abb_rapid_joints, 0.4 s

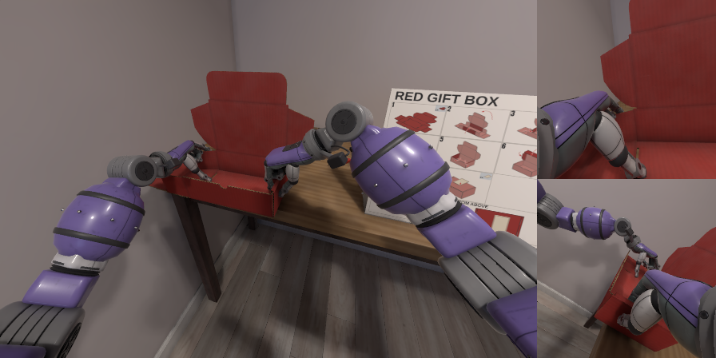R joints 101 18 -45 82 77 -79 -26, 596 27 54, 4 13 -99, 26 96 14, 0, tips 16 34 123, 17 52 124, 6 47 63, -10 43 56. L joints 72 30 -9 86 46 -46 20, 727 248 41, 50 -47 -73, -86 -20 -47, 62, tips 16 7 123, 16 -96 126, 6 -44 74, -10 -40 66. Torso joints 270. Base. Head 6 34. Camera 213 9 350, 82 8 -56, 10 -100 0
T_ROB_R: MoveAbsJ [100.6,17.8,-44.5,82.0,76.8,-79.0,-26.1], vmax, fine, tool0;
T_ROB_R: g_MoveTo 0.2;
T_ROB_R: Set_thumb [15.8,34.4,123.4];
T_ROB_R: Set_index [16.7,52.1,124.2];
T_ROB_R: Set_middle [6.4,46.9,62.6];
T_ROB_R: Set_ring [-10.0,43.2,56.0];
T_ROB_L: MoveAbsJ [71.7,29.9,-8.7,86.2,45.6,-46.2,20.5], vmax, fine, tool0;
T_ROB_L: g_MoveTo 62.0;
T_ROB_L: Set_thumb [16.4,7.2,123.2];
T_ROB_L: Set_index [15.9,-96.0,126.0];
T_ROB_L: Set_middle [6.1,-43.5,74.1];
T_ROB_L: Set_ring [-9.8,-40.3,66.3];
Set_torso [269.7];
Set_base [0.0,0.0,0.0];
Set_head [5.6,34.4];

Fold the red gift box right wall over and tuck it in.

T_ROB_R: MoveAbsJ [99.3,18.3,-44.3,82.1,76.9,-78.2,-26.8], vmax, fine, tool0;
T_ROB_R: g_MoveTo 0.0;
T_ROB_R: Set_thumb [18.8,56.4,114.4];
T_ROB_R: Set_index [20.7,34.2,115.2];
T_ROB_R: Set_middle [6.5,45.2,63.5];
T_ROB_R: Set_ring [-10.0,43.4,56.1];
T_ROB_L: MoveAbsJ [71.1,29.5,-9.1,85.2,45.6,-44.6,19.1], vmax, fine, tool0;
T_ROB_L: g_MoveTo 58.5;
T_ROB_L: Set_thumb [6.3,6.1,122.4];
T_ROB_L: Set_index [15.7,-90.9,126.8];
T_ROB_L: Set_middle [6.1,-43.3,74.9];
T_ROB_L: Set_ring [-9.7,-40.2,66.5];
Set_base [0.2,0.0,0.0];
